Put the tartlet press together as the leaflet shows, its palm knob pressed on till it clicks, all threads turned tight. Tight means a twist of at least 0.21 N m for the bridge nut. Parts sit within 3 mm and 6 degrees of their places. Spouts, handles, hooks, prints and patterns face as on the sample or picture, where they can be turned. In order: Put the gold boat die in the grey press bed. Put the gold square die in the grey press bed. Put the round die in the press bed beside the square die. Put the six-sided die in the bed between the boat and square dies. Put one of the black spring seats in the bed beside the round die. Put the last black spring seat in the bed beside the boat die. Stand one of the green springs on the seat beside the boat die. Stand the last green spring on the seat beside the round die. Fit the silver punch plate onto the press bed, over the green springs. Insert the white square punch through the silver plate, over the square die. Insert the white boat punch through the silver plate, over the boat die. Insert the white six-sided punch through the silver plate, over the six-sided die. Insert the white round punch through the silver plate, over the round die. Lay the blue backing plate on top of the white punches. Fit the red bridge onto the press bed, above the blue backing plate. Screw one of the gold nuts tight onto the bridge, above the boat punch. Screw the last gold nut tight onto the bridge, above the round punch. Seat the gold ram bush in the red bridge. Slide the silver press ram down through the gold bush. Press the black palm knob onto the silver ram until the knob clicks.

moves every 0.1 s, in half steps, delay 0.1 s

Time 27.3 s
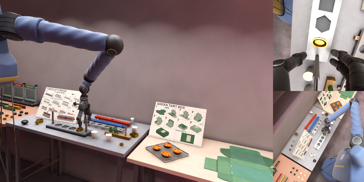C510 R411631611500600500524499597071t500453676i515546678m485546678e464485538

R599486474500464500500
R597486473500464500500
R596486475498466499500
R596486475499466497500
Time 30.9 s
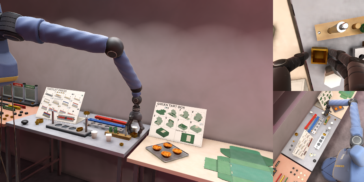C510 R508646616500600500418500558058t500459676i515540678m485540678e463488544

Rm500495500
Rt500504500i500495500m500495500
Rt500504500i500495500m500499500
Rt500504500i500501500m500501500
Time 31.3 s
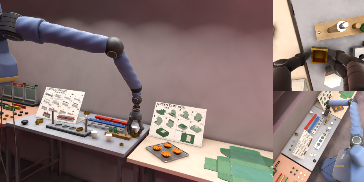C510 R508646616500600500418500558052t500463676i515537678m485537678e463488544

Rt500504500
Rt500500501i500499500m500499500
R497496498t500505499i500494499m500494499
Rt500510497i500489498m500490498
Rt500514495i500488497m500488497
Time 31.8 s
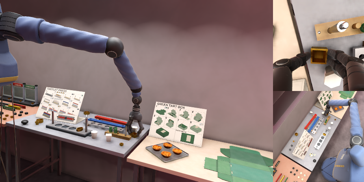C510 R508646616500600500418500558048t500466677i515536678m485536678e463488544

Ri500489498
Rt500514496i500488498m500488498
hold
Rm500489498
hold
R498492499
R498474499
R496450500500498500500
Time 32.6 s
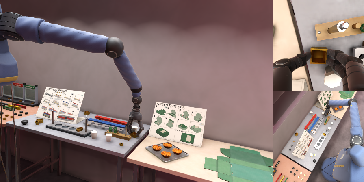C510 R508646616500600500418500558045t500467676i515534678m485534678e463488543

R485428505500494500500
R469416514500490500500
R443436529500480500500e503480499
R418464545500470500500
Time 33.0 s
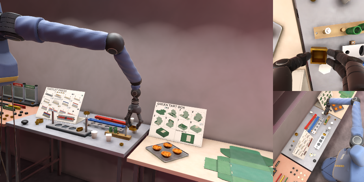C510 R503631618501600500415500553045t500467676i515534678m485534678e464483536

R409484553499466502500
R409494549499466502500
R405496544499466502500
R403496536500464500500
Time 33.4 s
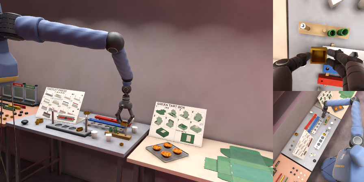C510 R486629628501600500405501532045t500467676i515534678m485534678e464481540

R401494526500464500500e499500530
R401494519499466502500e498498527
R400492516501466503500e499500522
R401496507499464502500
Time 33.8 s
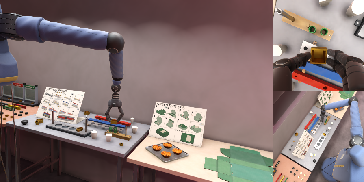C510 R462629635501600500400501502045t500467676i515534678m485534678e464481545

R400496501499464502500
R399494499500464500500
R400494492500464500500
R399494490499464502500
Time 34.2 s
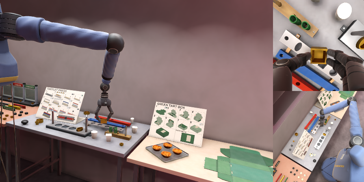C510 R443629636501600500402501478045t500467676i515534678m485534678e464482549

R399494487501464503500e496500526
R399494487501466503500e495500532
R398494489499466502500e494512534
R399496487499464502500e493514535
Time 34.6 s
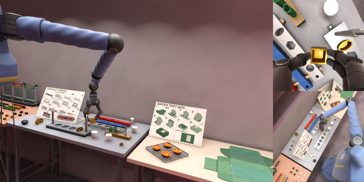C510 R418629633501600500414501449045t500467676i515534678m485534678e463483554

R399496487500464500500e492512542
R400494485500464500500e489514547
R399494487499464502500e488512553
R399494487499466502500e484514558
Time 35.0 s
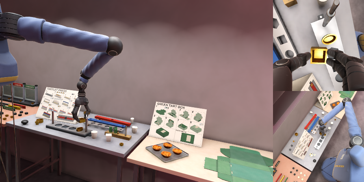C510 R396629630501600500431501427045t500467676i515534678m485534678e461486564

R400496485499466502500e480518562
R401498486499466502500e478518566
R409508489499468502500
R425520489500474500500
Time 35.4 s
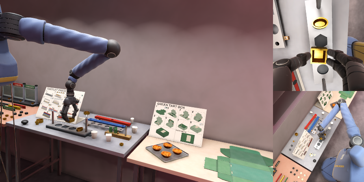C510 R375629628501600500453500412045t500467676i515534678m485534678e456489580

R458528492500486500500
R486528496
R499518497
hold
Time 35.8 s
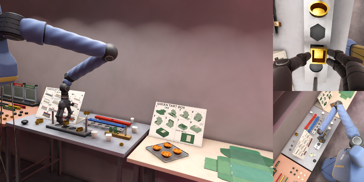C510 R367636627501600499461500408045t500467676i515534678m485534678e452496589

hold
R496494500
hold
hold
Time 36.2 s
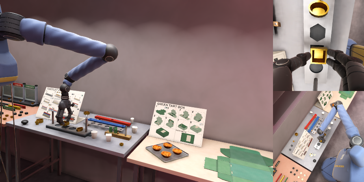C510 R367636627501600499461500408045t500467676i515534678m485534678e452496589

R501506503
R501516505
R501516505
R501512503
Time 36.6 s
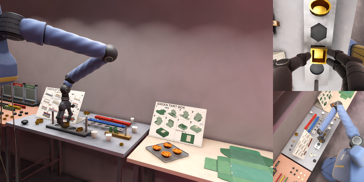C510 R368638628501600499461500408045t500467676i515534678m485534678e452497589

R499508502
R498504499502498501500
R497504498e499498497
R497504498
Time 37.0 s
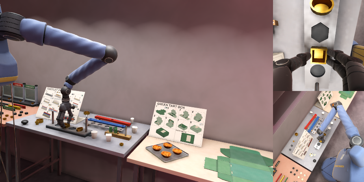C510 R368642628500600500461500408045t500467676i515534678m485534678e451499589

R497500501
R497498501
Rt500513497i500488497
hold
R497498498t500510498i500491498m500492498
Rt500504499i500497499m500497499
R497500498t500499500i500501500m500501500
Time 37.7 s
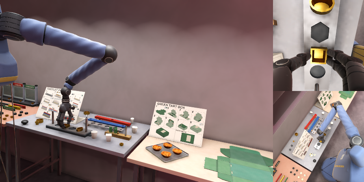C510 R368643628500600500461500408046t500466676i515534678m485534678e451498590

Rt500498500i500502500m500502500
R498494499t500497500i500503500m500503500
R498474499t500496500i500505500m500505500
R496452500t500492500i500507500m500507500
R480432507499506497500
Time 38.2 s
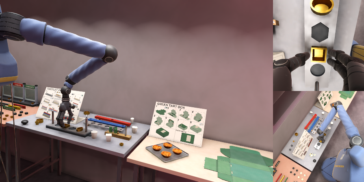C510 R368641629500600500461500408052t500463676i515537678m485537678e452498589

R461420514499512497500
R444420525500516500500e483468548
R431428531500520500500e474468568
R420440537498522499500
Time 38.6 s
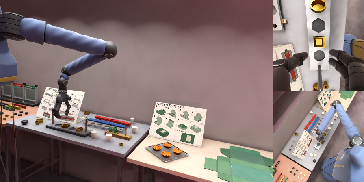C510 R361625632500600501454501411064t500456676i515542678m485543678e450491595

R412454539498524499500
R409472541500528500500
R405488539500528500500
R404500541500528500500e430516589
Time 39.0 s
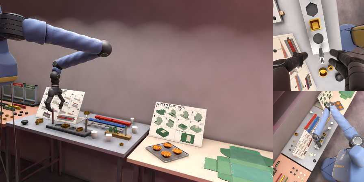C510 R340615642500600500436500423064t500456676i515542678m485543678e438489616

R405508544500528500500e425518584
R403512543500528500500e426526575
R404516541502528501500e424528567
R408524539502528501500e420508569
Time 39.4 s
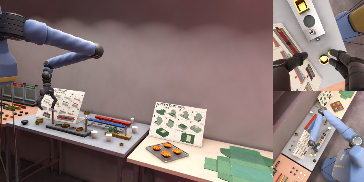C510 R322617650500600500423500437064t500456676i515542678m485543678e420494636

R413534537502524501500e417500567
R438554526502518501500e440524539
R464568514502510501500
R486560504502504501500
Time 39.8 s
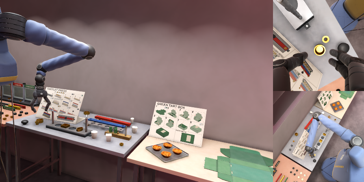C510 R303628659500600500412500453064t500456676i515542678m485543678e402497650

R497542498
R499520497
hold
hold
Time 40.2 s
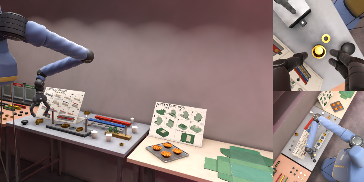C510 R303636659500600500411500453064t500456676i515542678m485543678e399505650

hold
R500514500
R499530502
R500538500
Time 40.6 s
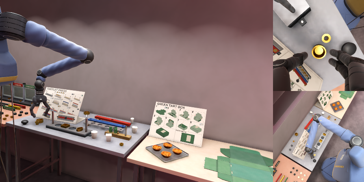C510 R302637659500600501412500453064t500456676i515542678m485543678e399506650

R500538500
R498532499e498518496
R497518501
R496506500
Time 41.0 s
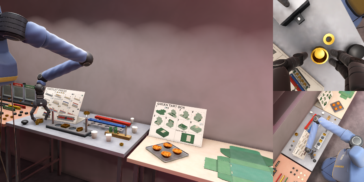C510 R303646660500600500412500453064t500456676i515542678m485543678e398511649

R497500498
hold
R499498497
hold
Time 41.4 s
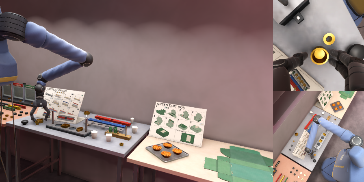C510 R303647660500600501412500453064t500456676i515542678m485543678e398511649

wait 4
Rt500505500i500495500m500495500
hold
Ri500495500
Rt500505500i500495500m500495500
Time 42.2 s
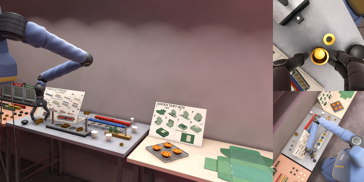C510 R303647660500600501412500453058t500459676i515539678m485540678e398511649

Rt500505500i500495500m500495500
Ri500495500m500500501
Rt500500501i500499500m500500501
Rt500505499i500496499m500496499
Rt500511497i500492498m500491498
Rt500515495i500489497m500488497
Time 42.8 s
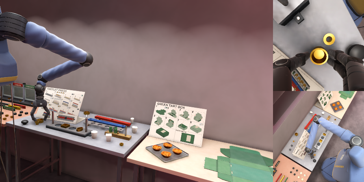C510 R303647660500600501412500453050t500464677i515535678m485536678e398511649

Rt500514496
R498498496t500515496i500488497m500488497
Ri500488498
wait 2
R498474499
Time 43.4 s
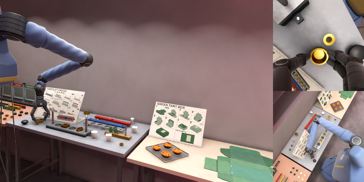C510 R303647660500600501412500453047t500465676i515534678m485535678e398512649

R498446499
R504420498500498500500
R510402494500496500500e525434501
R524396486498490499500e535422495
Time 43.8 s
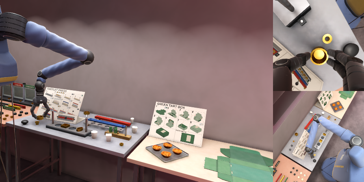C510 R303637659499600501412500453047t500465676i515534678m485535678e401506649

R535398479498484499500e547424483
R547404474498480499500e557428471
R557410471500476500500e561428459
R567422465498472499500
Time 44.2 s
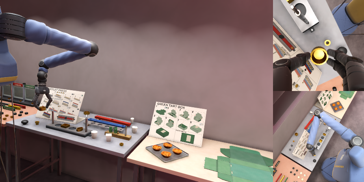C510 R310618656499600501416500445047t500465676i515534678m485535678e410489646

R577438459498468499500
R584454456498466499500
R589468455498464499500
R590484453500462500500
